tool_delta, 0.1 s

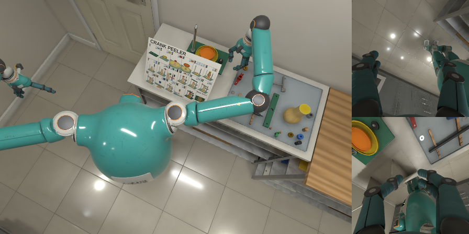R 294 844 550, -16 98 -9, 54 1 -84, 30, tips 0 -24 146, 12 23 147, -12 23 147. L -672 854 393, 0 100 0, 100 0 10, 126, tips 0 75 145, 12 -74 147, -12 -74 147. Base. Camera 1131, 0 95 30, 100 0 0

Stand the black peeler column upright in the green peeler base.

R514538527504498518499t500500500i500501500m500501500 B500500500
